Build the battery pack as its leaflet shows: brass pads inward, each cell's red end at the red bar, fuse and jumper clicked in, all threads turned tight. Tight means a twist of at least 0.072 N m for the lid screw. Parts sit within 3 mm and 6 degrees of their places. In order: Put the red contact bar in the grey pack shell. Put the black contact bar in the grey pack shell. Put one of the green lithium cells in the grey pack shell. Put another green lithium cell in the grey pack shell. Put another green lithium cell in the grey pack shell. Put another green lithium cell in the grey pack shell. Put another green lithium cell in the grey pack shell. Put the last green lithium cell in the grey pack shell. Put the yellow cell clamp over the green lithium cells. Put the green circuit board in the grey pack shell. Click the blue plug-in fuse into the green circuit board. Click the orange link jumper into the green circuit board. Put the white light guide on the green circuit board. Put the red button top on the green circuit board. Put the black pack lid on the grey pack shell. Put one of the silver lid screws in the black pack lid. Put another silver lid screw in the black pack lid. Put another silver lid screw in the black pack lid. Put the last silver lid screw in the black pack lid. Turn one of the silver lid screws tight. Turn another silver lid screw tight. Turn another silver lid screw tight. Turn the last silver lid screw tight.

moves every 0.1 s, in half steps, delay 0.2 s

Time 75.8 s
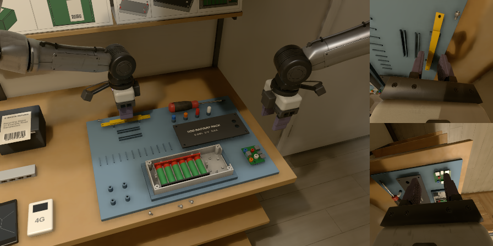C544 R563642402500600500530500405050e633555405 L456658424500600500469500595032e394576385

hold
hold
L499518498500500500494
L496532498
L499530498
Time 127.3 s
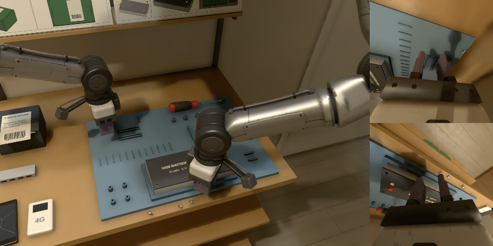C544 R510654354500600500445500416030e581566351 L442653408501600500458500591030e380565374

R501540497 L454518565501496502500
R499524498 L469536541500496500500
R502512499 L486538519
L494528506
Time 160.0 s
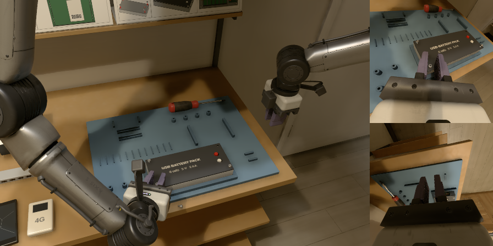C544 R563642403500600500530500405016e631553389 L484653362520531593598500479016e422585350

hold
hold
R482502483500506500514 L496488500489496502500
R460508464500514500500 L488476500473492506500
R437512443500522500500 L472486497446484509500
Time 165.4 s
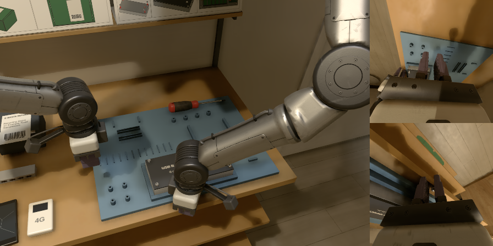C544 R503670350500600500471500404011e563569351 L445642365500600500470500595016e384552332

hold
hold
hold
R500482500
R500458500500502500500
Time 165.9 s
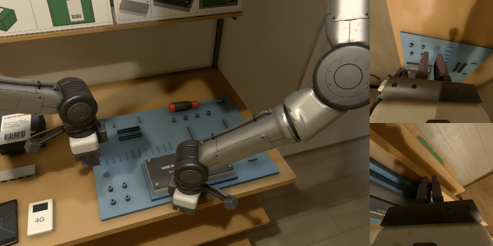C544 R503670350500600500471500404008e563569351 L445642365500600500470500595016e384552332

R504428502498508497500
R509410511496516491500
R518418524492532481500
R524440537487550473500e484470472
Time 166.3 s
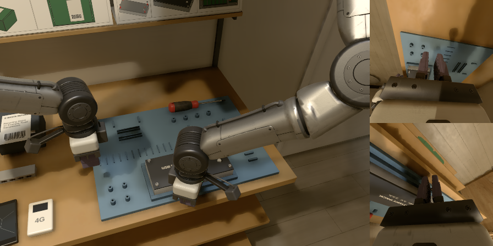C544 R505653352505600497462499408008e568561344 L445642365500600500470500595016e384552332

R530470547479564464500e473502499
R536494553471574462500e471528521
R533502555463580465500e474540533
R530502554457582471500e483546544
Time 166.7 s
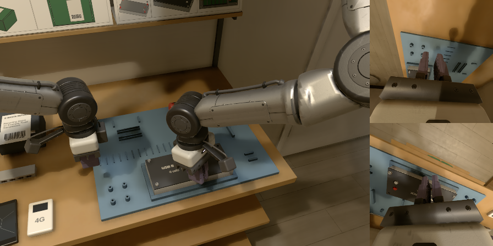C544 R512648362522593471422499438008e564560342 L445642365500600500470500595016e384552332

R528502554454582480500e499548550
R527502556451580487500e503544548
R523500557449580495500e500538545
R518498557449580502500e493530538
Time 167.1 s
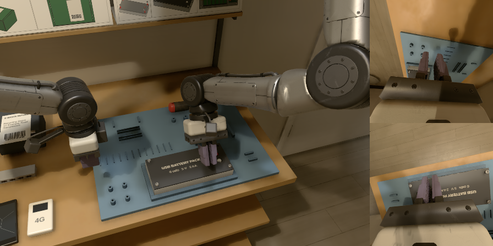C544 R518648374502573431400499496008e562570352 L445642365500600500470500595016e384552332

R518498557452578510500e512528540
R515498557455574515500e541528545
R515498552464564518500e556522542
R512500545473550517500e541514531
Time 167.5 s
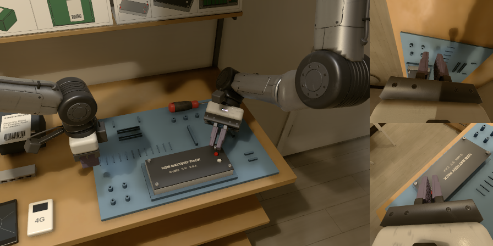C544 R522648386454543423414500551008e566577361 L445642365500600500470500595016e384551332

R506510524483530511500e516510521
R501520509494514506500
R498516501
R500506500
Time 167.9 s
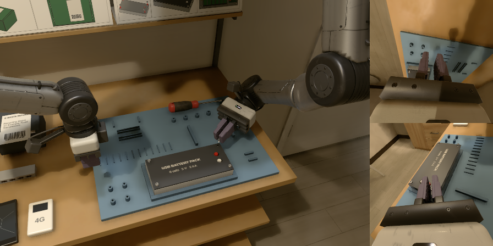C544 R523650391436531430426500568008e571579367 L445642365500600500470500595016e384552332

hold
hold
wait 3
R501506497
R500510496
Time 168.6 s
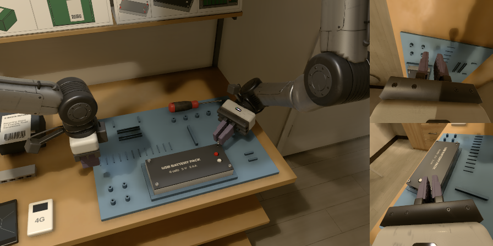C544 R523650391436532430426499567008e571580367 L445642365500600500470500595016e384552332

R499510498
R500510500499500498500
R500508500
R500506500
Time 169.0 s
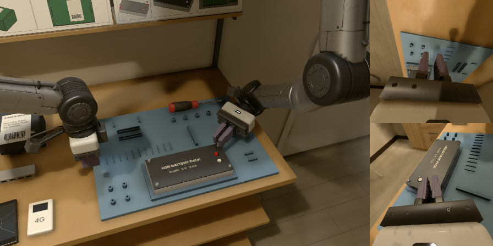C544 R523653391436532430426500567008e571580368 L445642365500600500470500595016e384552332

R500504500
hold
hold
hold
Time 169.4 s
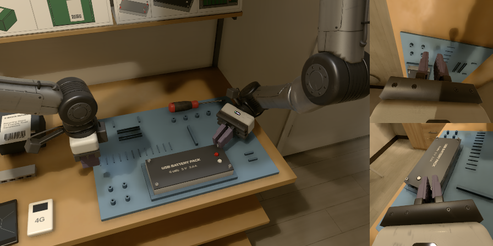C544 R523653391436532430426500567008e571581369 L445642365500600500470500595016e384552332

hold
R500500500500500500510
R500500500500500500508
hold
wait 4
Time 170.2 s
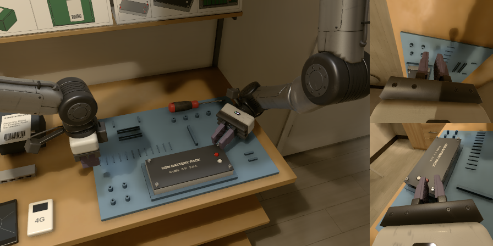C544 R523653391436532430426500567016e571581369 L445642365500600500470500595016e384552332

hold
R502486499509496492500 L507502503500480500504
R502476499521492484504 L517506508500460500500
R506486498541486468500 L530512509500436500500
R507504503562480453500 L538514514500416500500
R508508505573476451500 L541516516500404500500
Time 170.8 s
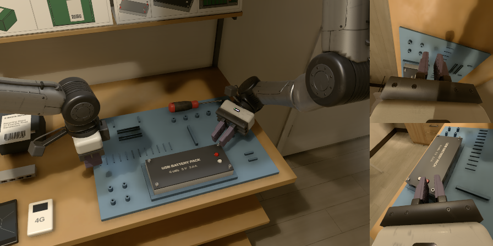C544 R524651391447552433422500562016e573576362 L448644366500600500443500582019e390554329

R507508507577474453500 L542516518500400500500
R508504512577474457500 L542516518500400500500
R506502513574468464500 L540516517500402500500
R504500509561444480500 L541516519500402500500e606516465
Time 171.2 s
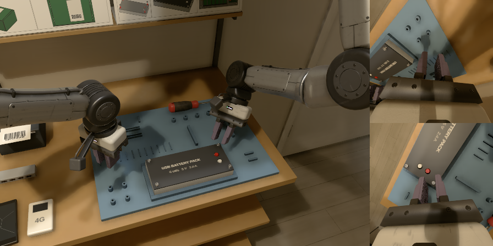C544 R525652392480591463412500548020e574567350 L456647369500600500405500531020e409560319

R500500504542416492500 L544516519500398500500e618514469
R502502503522398498500 L546516520501398502500e629508474
R500504500507390500500 L545516518501400502500
R500504500500388500500 L540514517500406500500
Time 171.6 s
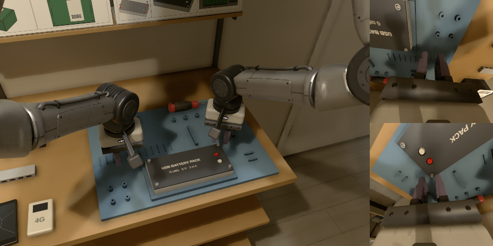C544 R526652394500600499400500500020e583566352 L466651373500600500410500455020e434563311

R500504500499388498500 L534512516500416500500
R499504498497390499500 L529510512501430502500
R499504498498390501500 L523508509501446502500e572492508
R499502498498388501500 L516506506500462500500
